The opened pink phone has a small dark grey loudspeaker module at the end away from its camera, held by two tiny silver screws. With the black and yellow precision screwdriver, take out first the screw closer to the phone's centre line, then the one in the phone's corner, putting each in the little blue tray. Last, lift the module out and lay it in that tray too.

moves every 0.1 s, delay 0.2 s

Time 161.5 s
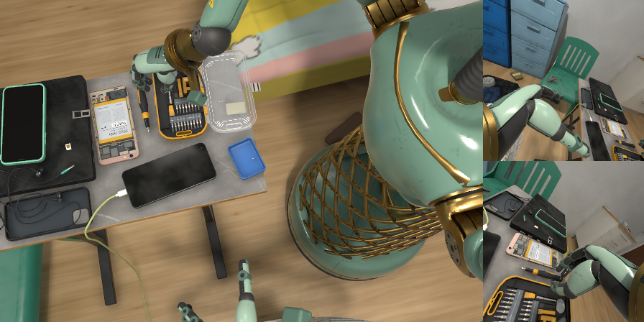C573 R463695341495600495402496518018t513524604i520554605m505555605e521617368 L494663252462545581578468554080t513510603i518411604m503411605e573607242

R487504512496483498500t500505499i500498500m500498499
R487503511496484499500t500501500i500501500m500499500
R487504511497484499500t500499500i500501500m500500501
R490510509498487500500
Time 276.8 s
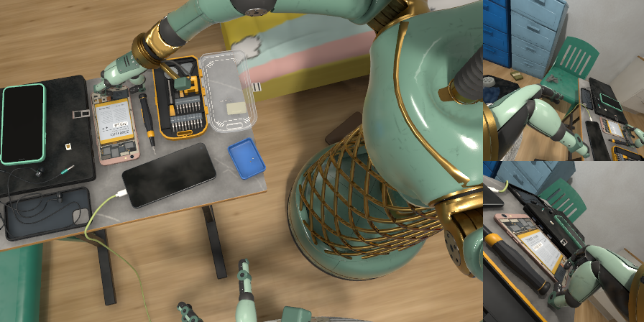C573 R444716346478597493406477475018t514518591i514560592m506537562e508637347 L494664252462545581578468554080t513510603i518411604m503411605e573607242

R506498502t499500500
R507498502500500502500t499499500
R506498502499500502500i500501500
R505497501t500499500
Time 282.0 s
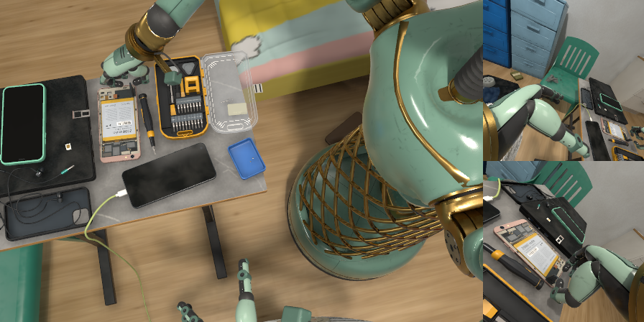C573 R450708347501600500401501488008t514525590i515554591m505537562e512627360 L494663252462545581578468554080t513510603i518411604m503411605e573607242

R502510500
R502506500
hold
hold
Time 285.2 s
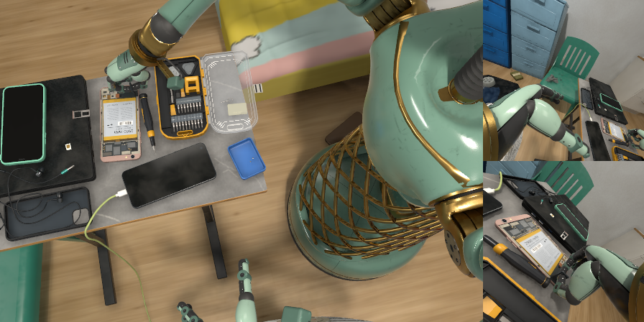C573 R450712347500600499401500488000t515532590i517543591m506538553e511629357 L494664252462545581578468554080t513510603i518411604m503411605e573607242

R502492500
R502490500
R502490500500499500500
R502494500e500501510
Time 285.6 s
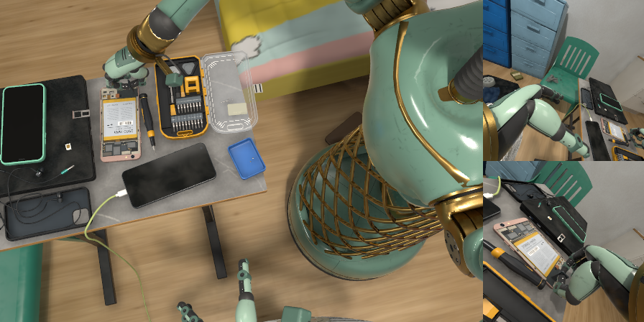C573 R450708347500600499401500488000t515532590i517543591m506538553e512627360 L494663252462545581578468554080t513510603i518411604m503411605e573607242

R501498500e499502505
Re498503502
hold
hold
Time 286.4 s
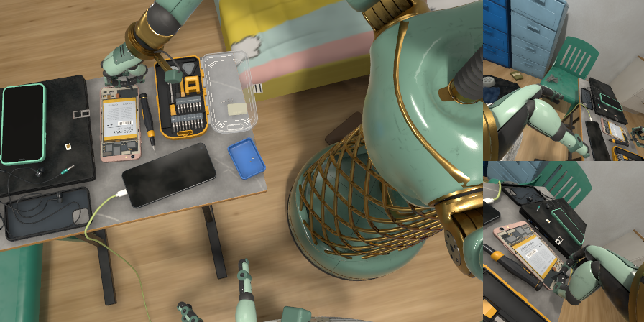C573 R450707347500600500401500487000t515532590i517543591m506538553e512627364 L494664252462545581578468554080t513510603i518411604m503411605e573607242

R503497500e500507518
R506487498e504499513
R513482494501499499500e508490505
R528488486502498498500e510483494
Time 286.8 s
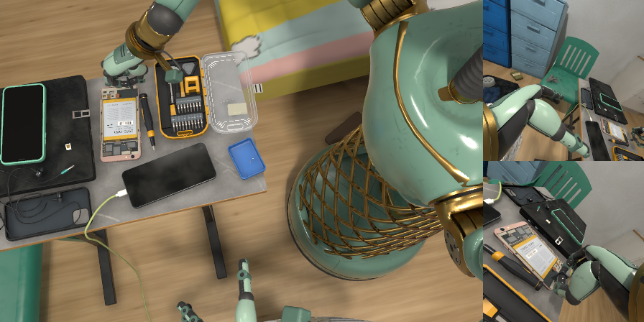C573 R450704346500600499401500487000t515532590i517543591m506538553e513628371 L494664252462545581578468554080t513510603i518411604m503411605e573607242

R540495479502497497500
R546499476502496496500
R549501476502496495500
R549502476502496495500
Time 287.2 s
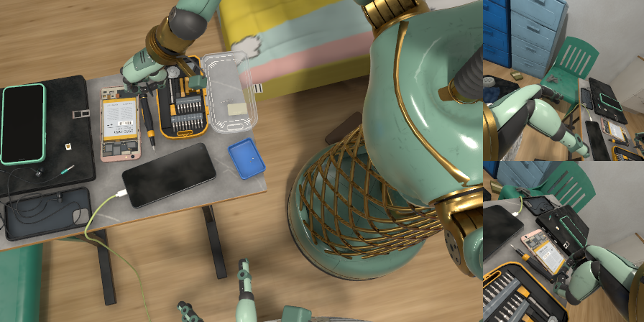C573 R465701338503600503402504483000t515532590i517543591m506538553e519619367 L494663252462545581578468554080t513510603i518411604m503411605e573607242

R549503476502496495500
R549503476502495495500
R549502476502495495500
R547502477502496495500
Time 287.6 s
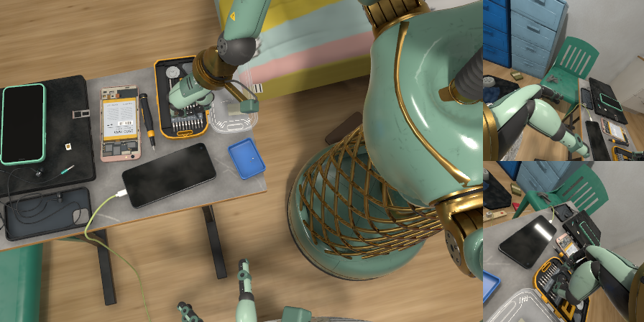C573 R487701327509599507403510476000t515532590i517543591m506538553e524613361 L494664252462545581578468554080t513510603i518411604m503411605e572607242

R543504479502497495500
R533511484502497496500
R521517490
R511520496
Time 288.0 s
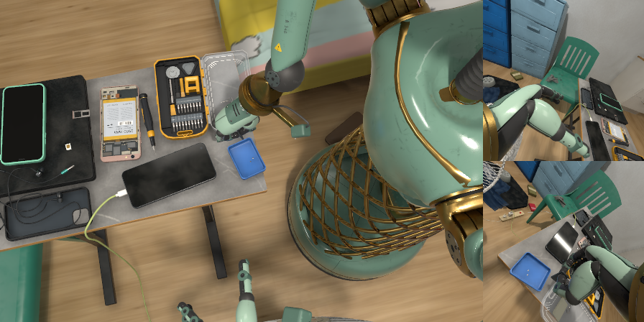C573 R504703318513598511405516472000t515532590i517543591m506538553e527611352 L494663251462545581578468554080t513510603i518411604m503411605e572607242

R504517499
R501509500
R501503501
hold
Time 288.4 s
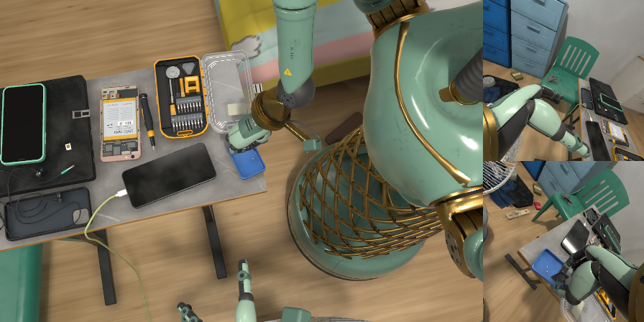C573 R507710317515598511406517472000t515532590i517543591m506538553e523615348 L494664252462545581578468554080t513510603i518411604m503411605e572607242

hold
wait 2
R500500502
R499500502
hold
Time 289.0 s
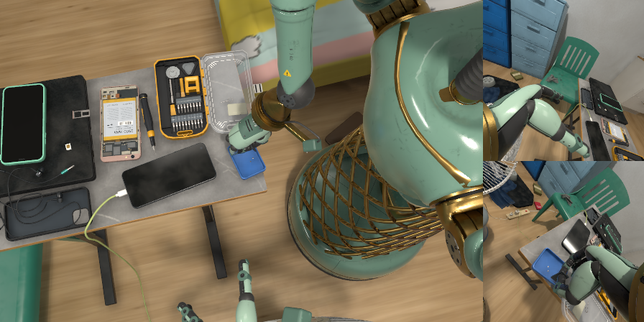C573 R507710317515598511406517471000t515532590i517543591m506538553e522616348 L494664251462545581578468554080t513510603i518411604m503411605e572607242

hold
R501503501
R501506501
R501507501500499499500t502504499
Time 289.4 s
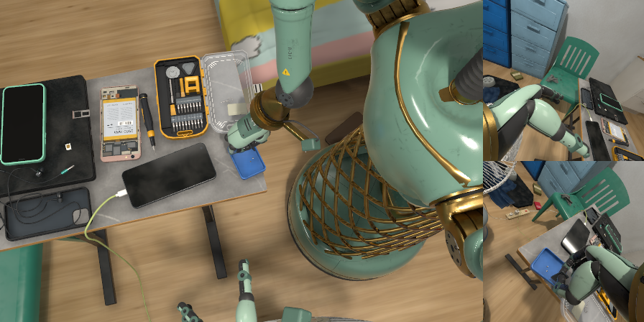C573 R507710317515598511406517471000t515532590i517543591m506538553e522616348 L494664251462545581578468554080t513510603i518411604m503411605e572607242

R501506501
R501504501
Rt501503498i500497498
Rt500501499i500499499
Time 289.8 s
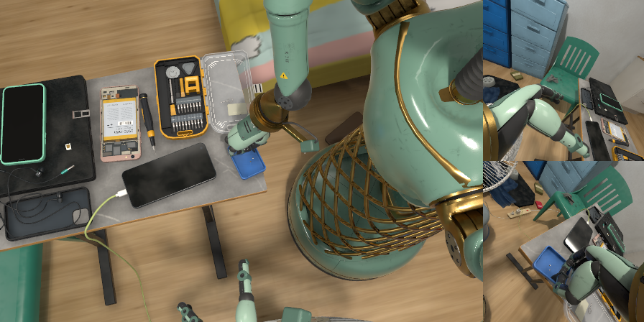C573 R507713317516598511406518471000t515532590i517543591m506538553e520618348 L494664251462545581578468554080t513510603i518411604m503411605e572607242

Rt500499500i500501500
Rt500498500i500502500
Rt500496500i500503500
Rt500495500i500504500
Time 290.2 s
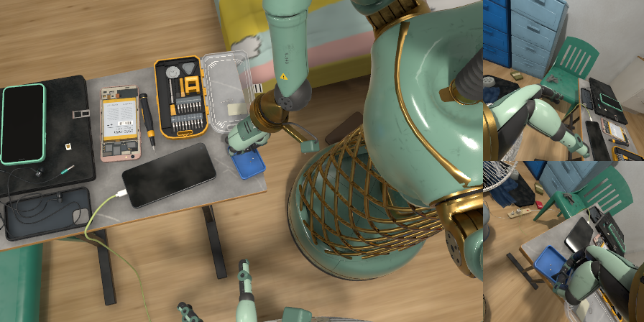C573 R507713317516598511406518471000t515531590i517544592m506538553e520618348 L494664251462545581578468554080t513510603i518411604m503411605e572607242

Ri499506500m500499504
Rt500499500m500500505
R500500501i499503500m500500505
R499500500m500500505
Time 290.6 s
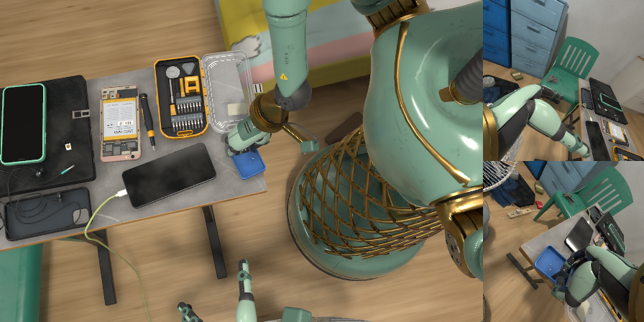C573 R507713317516598511406518471004t515527590i516549591m506537555e520618348 L494664251462545581578468554080t513510603i518411604m503411605e572607242

R498501500m500499504
R497501499
R496501499m500500502
R496501499
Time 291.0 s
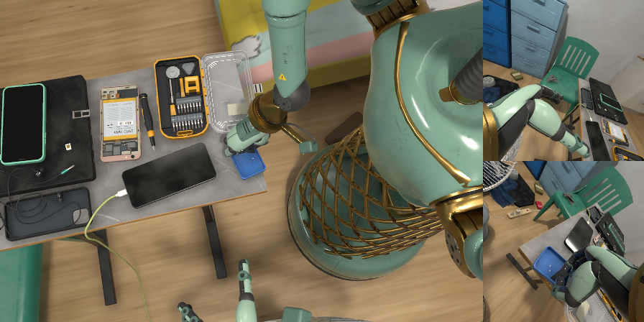C573 R506713317515598511406518471004t515527590i515551591m506536561e520618348 L494664251462545581578468554080t513510603i518411604m503411605e572607242

R496500499
R496500499
R497500499
hold
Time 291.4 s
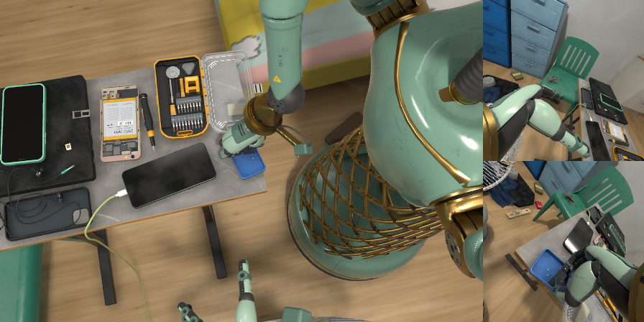C573 R504713316516598511406518471004t515527590i515551591m506537562e520619347 L494664251462545581578468554080t513510603i518411604m503411605e572607242

R500500500
hold
hold
R499489501
R498480500
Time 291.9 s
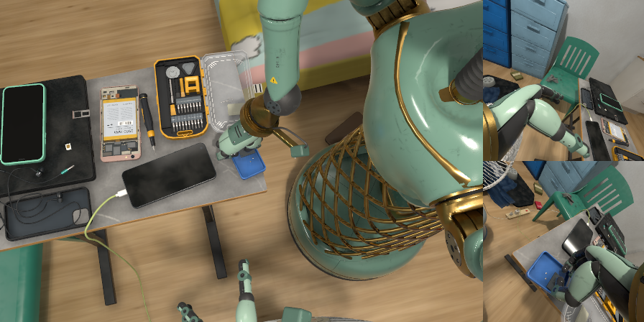C573 R503713315516598511406518471004t515527590i515551591m506537562e520619347 L494664251462545581578468554080t513510603i518411604m503411605e572607242

R499485500e500497515
Re482514526
Re476523527
R500501501e477526525
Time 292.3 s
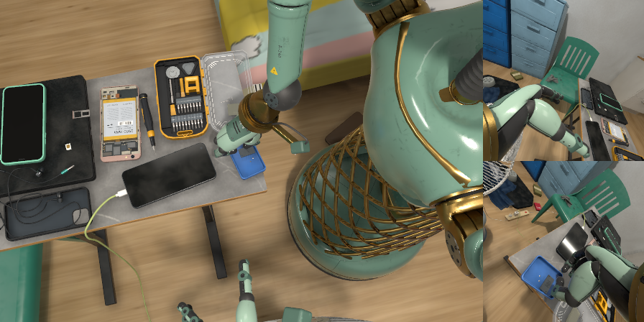C573 R502707315515598511406518471004t515527590i515551591m506537562e519618354 L494663251462545581578468554080t513510603i518411604m503411605e572607242

R501500500e480529523
Re483531521
Re485532518
Re487533516
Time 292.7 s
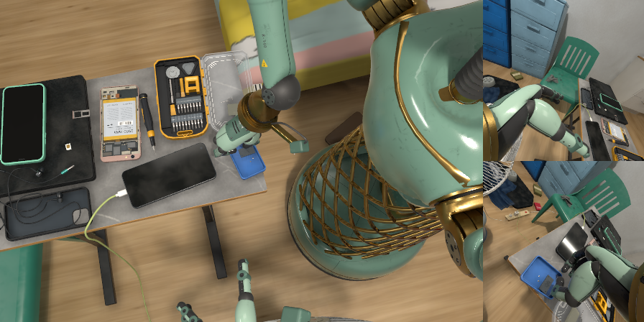C573 R502707315516598511406518471004t515527590i515551591m506537562e511630364 L494664252462545581578468554080t513510603i518411604m503411605e573607242

Re489534513
Re492534510
Re494535509
Re496535506
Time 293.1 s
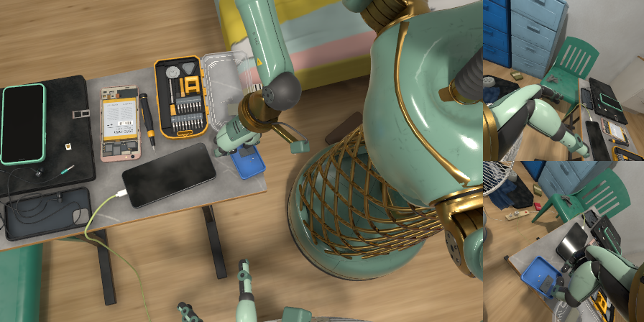C573 R502707315516598511406518471004t515527590i515551591m506537562e506644370 L494663252462545581578468554080t513510603i518411604m503411605e572607242

R498494501499500502500t499492501i498508500e498522507
R493482501497499506500t498485502i497516500
R489476502495498510500t498482505i497523507
R485478503494497514500t499482510i499524513
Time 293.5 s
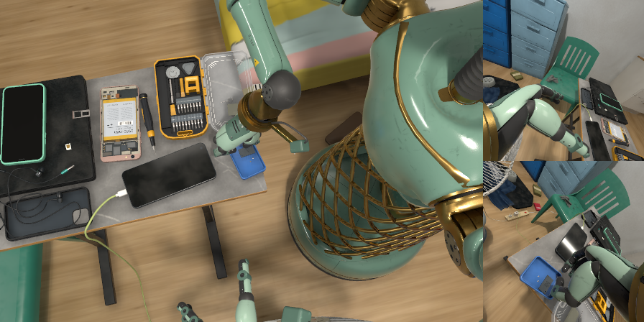C573 R501705315514599510406516471010t515523591i515555592m506537562e505652373 L494663252462545581578468554080t513510603i518411604m503411605e572606241

R483481503493497516500t499479512i500521511
R483483504492497516500t501481507
R482484504492497516500t500488502i501506500
R482484504492496517500t500494499
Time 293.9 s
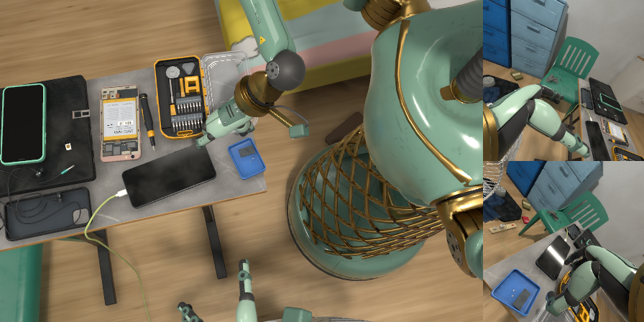C573 R493695316492600501406493466050t513498604i512586604m506537563e508650380 L494663252462545581578468554080t513510603i518411604m503411605e572606241

R483484504492496517500
R483484504492497517500e509510517
R483485504492497516500
R483486504492497515500
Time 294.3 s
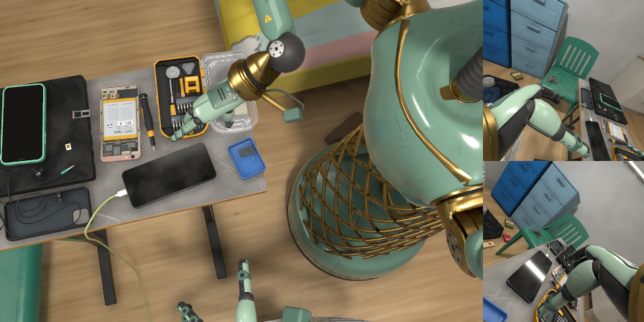C573 R484688317467594487414465464061t513490603i513589604m506537563e512652388 L494663252462545581578468554080t513510603i518411604m503411605e572606241

R488488499493496513500e505520510
R494491496496496509500e503539502
R494494502498500506500e505549499
R494497507498502503500e507533500
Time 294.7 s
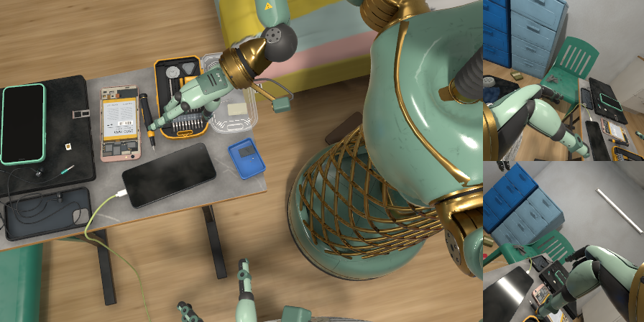C573 R477682317450583476425445464061t513489603i513589604m506537563e515662392 L494664252462545581578468554080t513510603i518411604m503411605e572607242

Re504512500
hold
hold
R501500500
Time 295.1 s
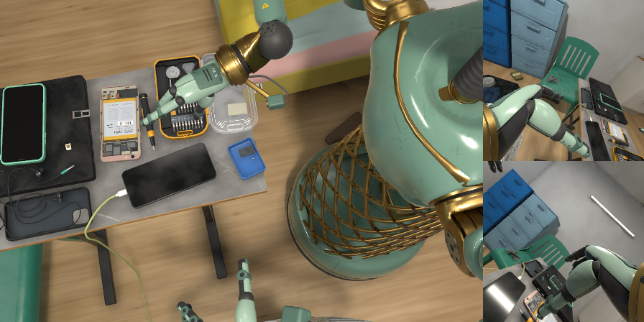C573 R475681319447581475427441466061t513489603i513589604m506537563e517670393 L494663252462545581578468554080t513510603i518411604m503411605e572607242

hold
hold
hold
hold
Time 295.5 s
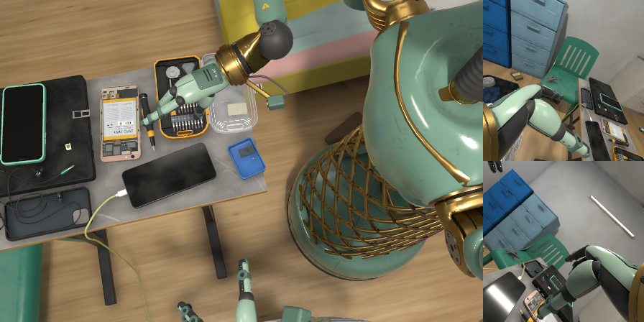C573 R475681319447581475427441466061t513489603i513589604m506537563e517670393 L494663252462545581578468554080t513510603i518411604m503411605e572607242

hold
hold
hold
hold
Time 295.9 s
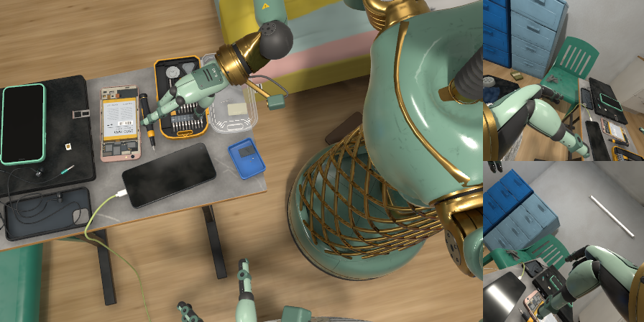C573 R475681319447581475427441466061t513489603i513589604m506537563e517670393 L494663252462545581578468554080t513510603i518411604m503411605e572607242

done
